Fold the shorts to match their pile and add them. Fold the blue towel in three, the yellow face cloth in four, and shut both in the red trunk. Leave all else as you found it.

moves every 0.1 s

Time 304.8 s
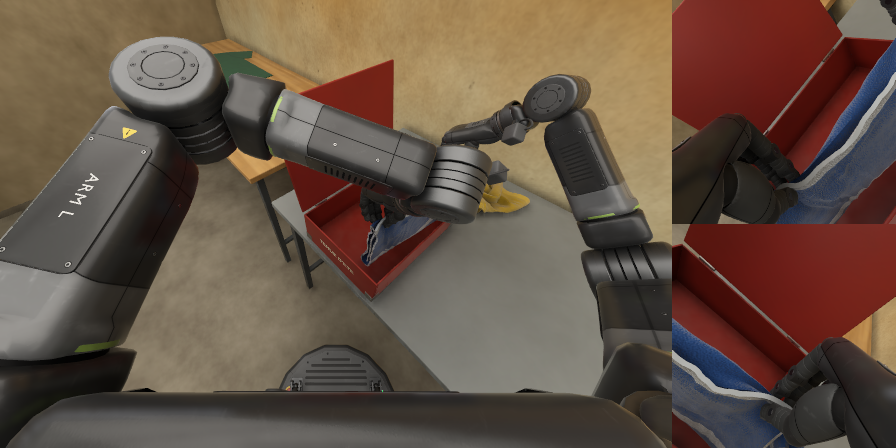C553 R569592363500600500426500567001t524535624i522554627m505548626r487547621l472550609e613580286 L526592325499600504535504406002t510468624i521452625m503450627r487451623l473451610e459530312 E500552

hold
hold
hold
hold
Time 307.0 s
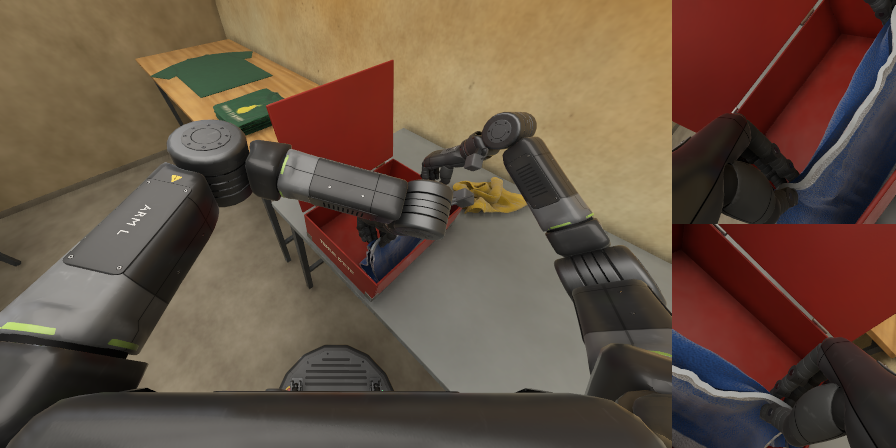C553 R566613367506600494425508566001t524535624i522554627m505548626r487547621l472550609e608587287 L526612325503600493535492407002t510468624i521452625m503450627r487451623l473451610e456553316 E500552

R493512508499500497500 L490514510497500499500e488513501
R493511508499500497500 L490513510498500499500
R492512509498500498500 L489513509497501499500
R491512509498501498500 L488513510
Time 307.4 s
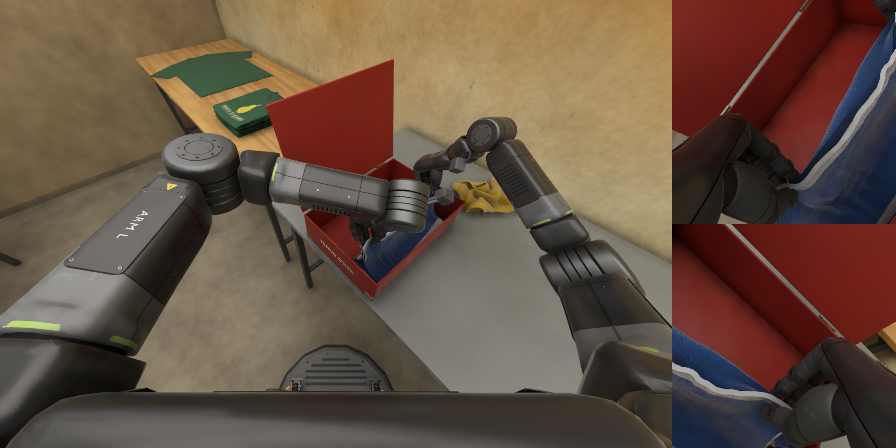C553 R563618370509599492425512565001t524535624i522554627m505547626r487547621l472550609e603588291 L522618330504599489535488407002t510468624i521452625m503450627r487451623l473451610e450557316 E500552

R491512509499501498500 L488513511498500499500
R492511509499500498500 L489513510498500499500
R492510508499500498500 L490511509497501499500
R493508508499500498500 L490509509
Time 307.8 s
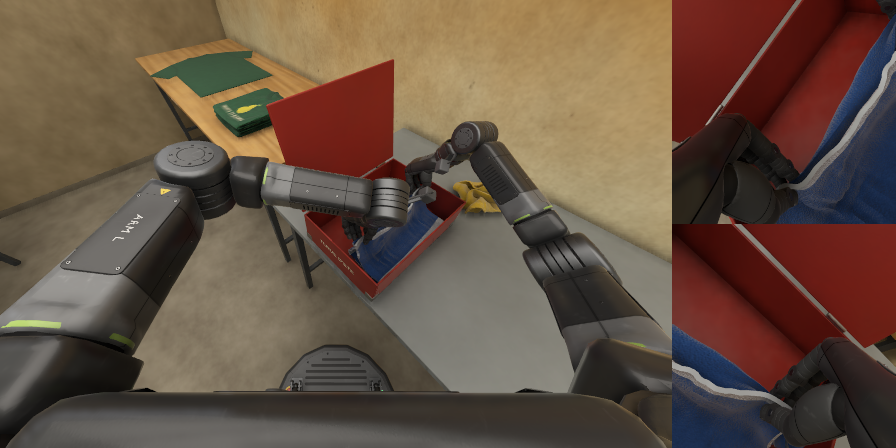C553 R560624374512599490426515566001t524534624i522554627m505547626r487547621l472550609e599588294 L518624334505599486534485407002t510468624i521452625m503450627r487451623l473451610e446560316 E500552

R494506506 L491507507498500499500
R495504505499501499500 L493506505
L495503502
hold
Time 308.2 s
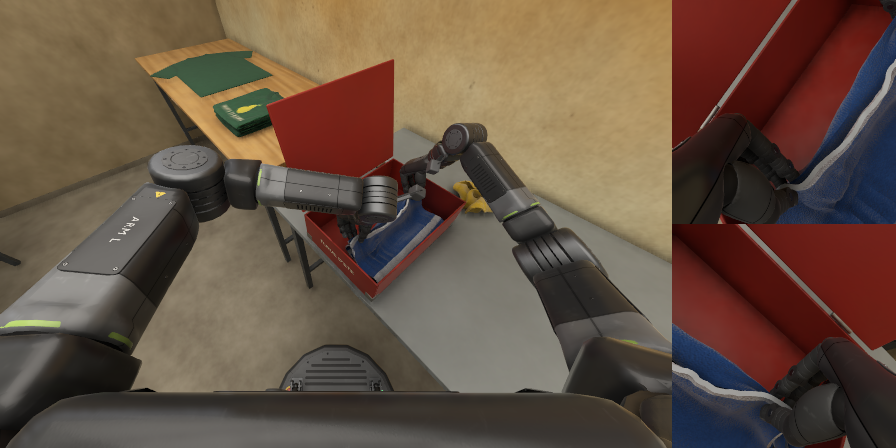C553 R558627376513598488427518566001t524534624i522553627m505547626r487547621l472550609e596588296 L516626337506599484534483408002t510468624i521452625m503450627r487451623l473451610e443562316 E500552

hold
hold
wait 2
R498501502 L497501502
R496504505500500499500 L494504504499500500500
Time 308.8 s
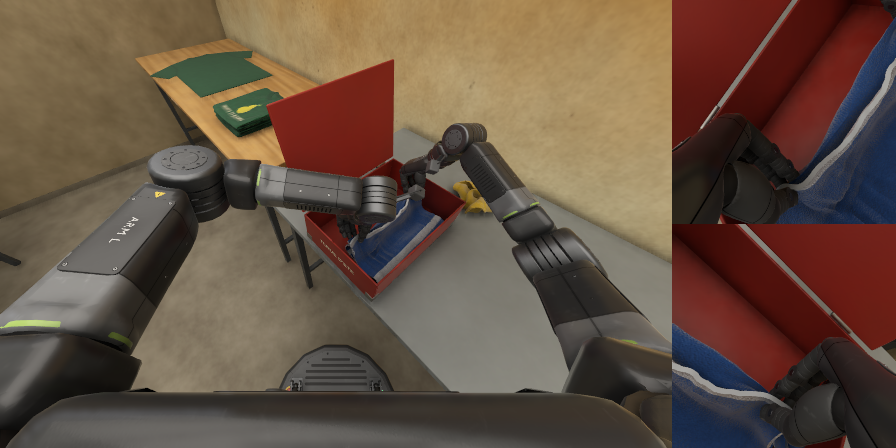C553 R558627377513598488427517566001t524534624i522553627m505547626r487547621l472550609e595588297 L516627337506599484534483408002t510468624i521452625m503450627r487451623l473451610e443562316 E500552

R494506507 L492508507
R492508508499500498500 L490510509498500499500
R492509508 L489511509
R492509508499500498500 L490511509498500499500
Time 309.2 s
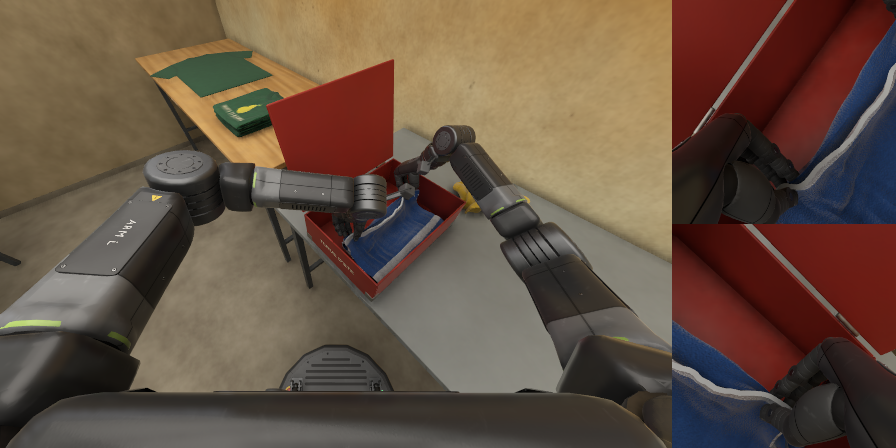C553 R555631380515598487427520566001t524534624i522553627m505547626r487547621l472550609e591588299 L513631341507598482534481408002t510468624i521453625m503451627r487451623l473451610e440564315 E500552

R493510508 L491511509e495502499
R493510508499500499500 L490511509498500500500
R493511508499500498500 L490511508498500500500
R493510508499500498500 L491512508498500499500
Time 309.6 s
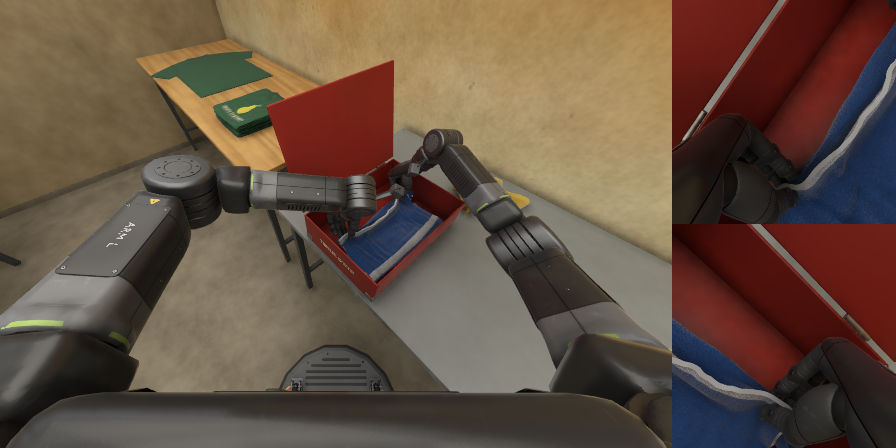C553 R552636383516598485428522565001t524534624i522553627m505547626r487547621l472550609e585588303 L509636345508598479534478408002t511468624i521453625m503451627r487451623l473451610e438566315 E500552

R494508506499500498500 L493510506498500499500
R496505504 L494507504
hold
L497500500
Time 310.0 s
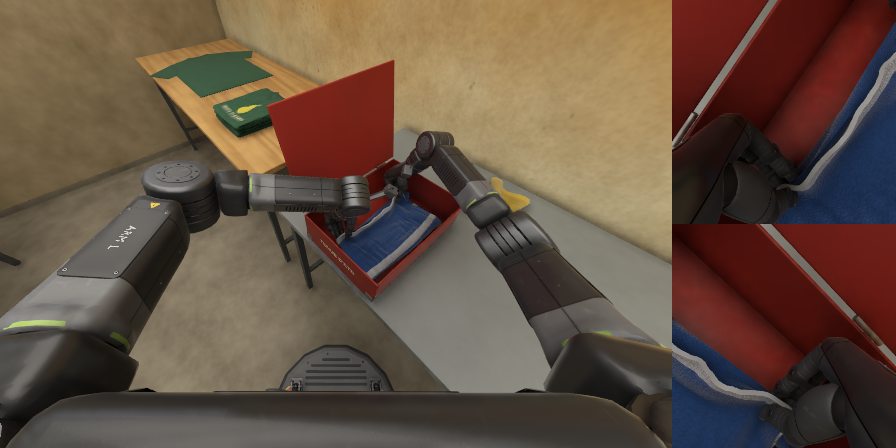C553 R551639385518597484428524565001t524534624i522553627m505547626r487547621l472550609e581587305 L508639347509597478534476409002t511468624i521453625m503451627r487451623l473451610e437568314 E500552

R500498499
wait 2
Rt498541479i496472486r500501500 Lt509457479i497522488
Rt496531486i497481491m500496495r500506501l499504501 Lt508467486i498513493m501507494r500496500l499495500
R499498500t493508497i499500498m499510499r500511500l499512501 Lt505489497i500492501m501492498r500487500l498489501
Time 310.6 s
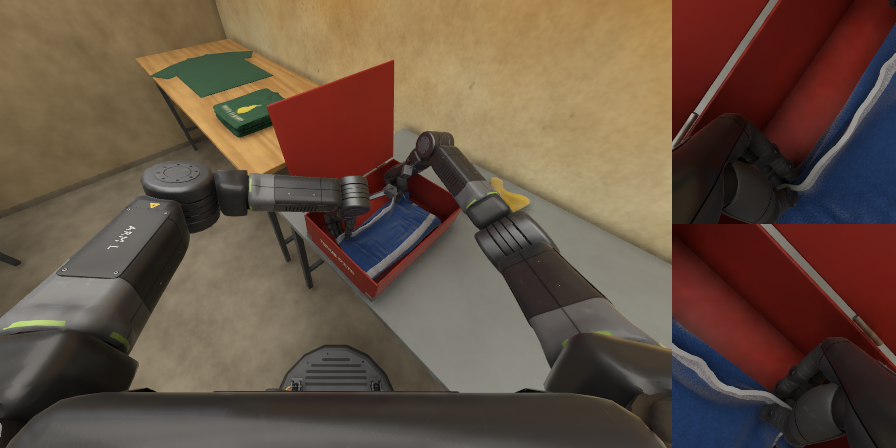C553 R551639385518597484428524565001t524534625i522554627m505547626r487547621l472550609e581587305 L508639347509597478534476409002t510468624i521452625m503450627r487451623l473451610e437568314 E500552

Rt492492500i499513499m499519500r500519500l500518501 L498499499t504505501i500482501m501483499r500484500l500481500
Rt491489500i499515499m500515500r500513500l501514500 Lt504509501i499482501m501484499r501489499
Rt492488500i499512498m500515500r501510500 Lt503512500i499485498m501487499r500491499l501492499
Rt497494500i500505499m500506500r501505500l501505499 Lt501506500i499493499m500495500l500495499
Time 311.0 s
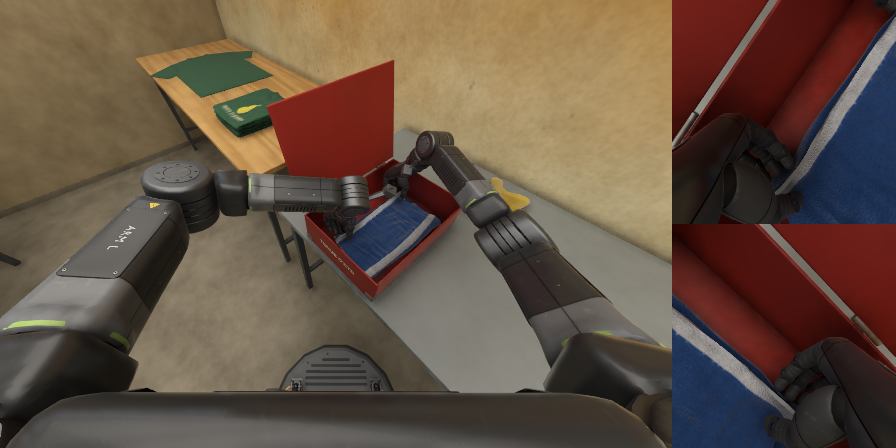C553 R551639386518597484428524565027t515526624i521569626m504567625r487565622l472568610e580586305 L507639347508597478534476409027t515474625i521432626m504432625r488435622l472432610e437568314 E500552

Rt500499500i500499500m500502500 Lt500501500i500499500m500500501
Rr500502500 Lm500502500
Rt501502500 L499499500
R498499500 L498499501t500499500
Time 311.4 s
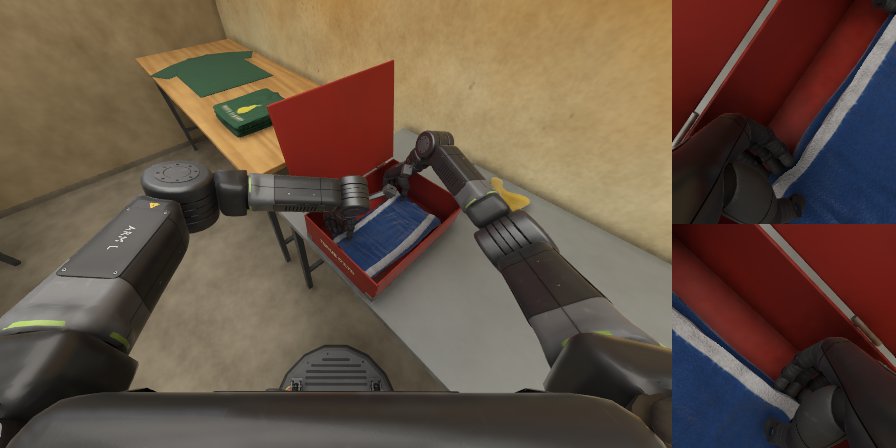C553 R551639386518597484428524565029t515525624i521568626m504569625r488569622l473571609e580586305 L507639347508597478534476409029t515475625i521431626m504432625r487431621l472429609e437568314 E500552

hold
R498498500 L498499501
R498498500
R498498500 L498499500
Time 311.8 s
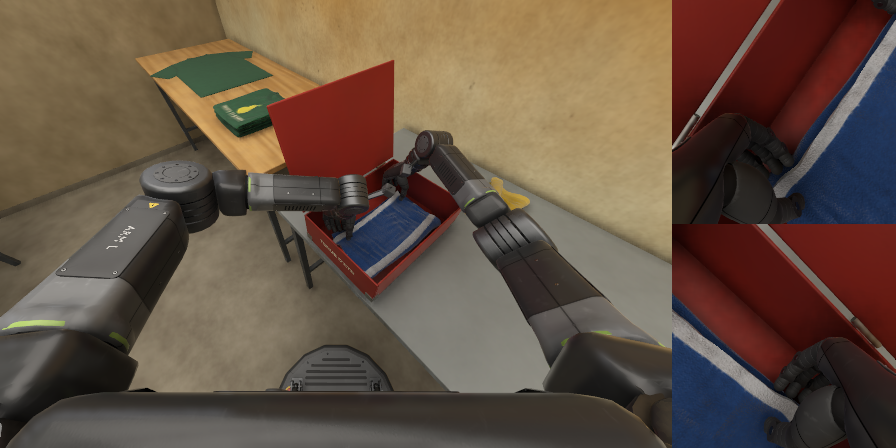C553 R550639386518597484428524565028t515525624i521568626m504569625r488569622l473571609e579586305 L507639348508597478534476409028t515475625i521431626m504432625r487431621l472429609e437568314 E500552

R498499500 L498499500
hold
hold
hold
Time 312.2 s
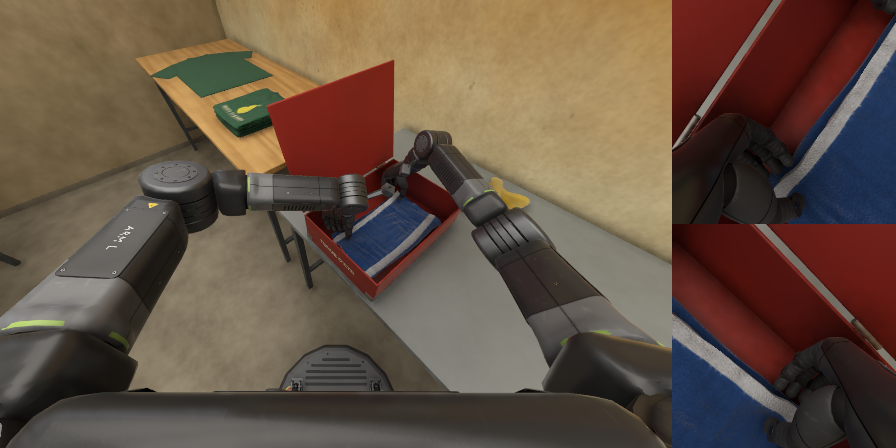C553 R550639387518597484428524565028t515526624i521568626m504569625r488569622l473571609e579586306 L507639348508597478534476409028t515475625i521431626m504432625r487431621l472429609e437568314 E500552

R499488498501501501500 L500488499501501500500
R499477496502501502500 L502476498503502501500
R501467494503502503500 L504466498504503501500
R503463492503503504500 L505464496505503501500e503478504
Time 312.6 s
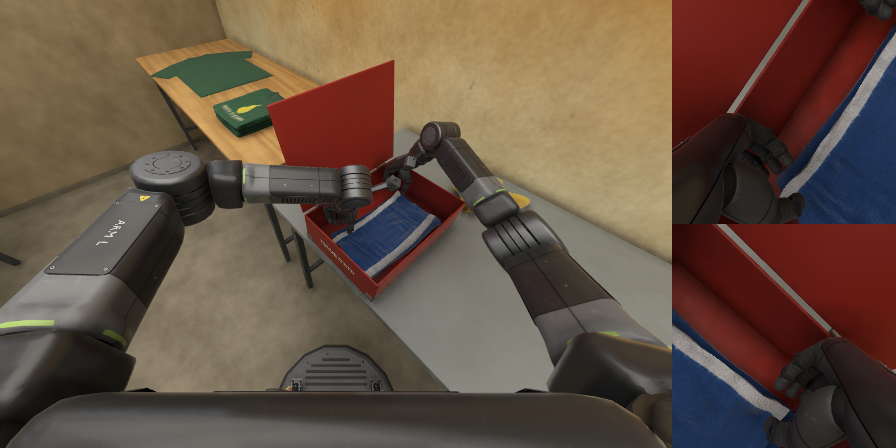C553 R550630385515598487429519567028t515526624i521568626m504569625r488569622l473571609e583586304 L508629348507598481531480407028t515475625i521431626m504432625r487431621l472429609e436563315 E500552

R506461491504506504500 L505463495505505502500
R509461489504508503500 L505465493505507502500
R514462486503510503500 L505466491505508501500
R518464483503510503500e527495486 L505468491505508501500
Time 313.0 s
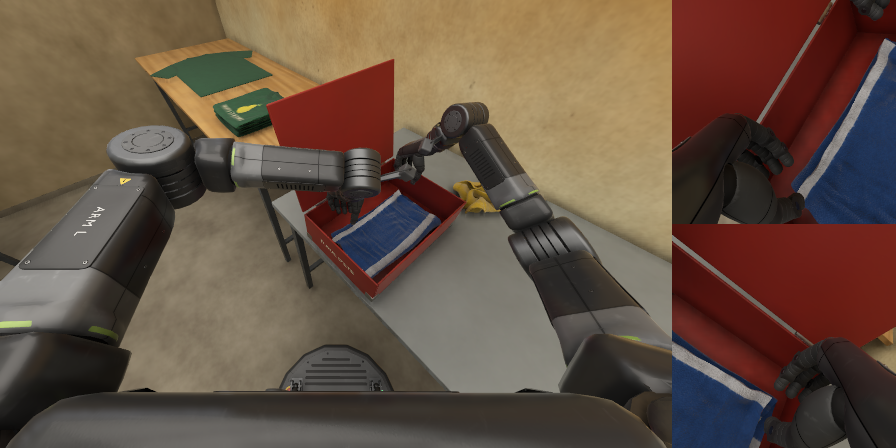C553 R555614381508599491437512576028t515526624i521568626m504569625r488569622l473571609e593585300 L510615345503599489522488403028t515475625i521431626m504432625r487431621l472429609e436554316 E500552

R522467480504510503500e530495482 L506471491505508501500
R524471479504510503500 L507475490504508501500
R524479479503511503500 L506481490504507500500
R524485480502511502500 L505486491503507500500
